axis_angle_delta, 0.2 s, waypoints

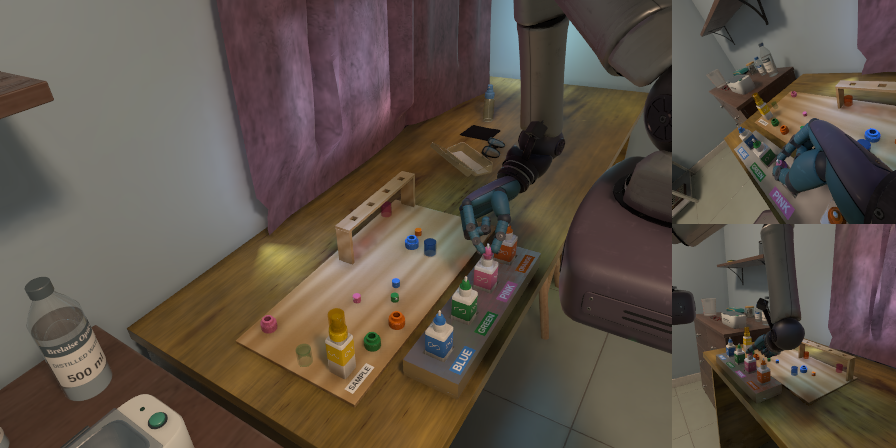R 308 -76 115, -42 73 -55, 88 47 -5, 1, tips 15 34 124, 16 56 126, 7 44 68, -10 42 60, -21 40 54. Base. Camera 61 619 635, 53 -65 -54, -81 -58 -9

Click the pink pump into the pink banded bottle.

position: 0.0 0.0 -0.6; rotation: -0.93 -0.35 -0.09 0.2; gripper: 0.0; thumb: 0.0 0.5 -0.1; index: 0.1 -0.5 -0.2; middle: 0.0 0.0 0.0; ring: 0.0 0.0 0.0; little: 0.0 0.0 0.0
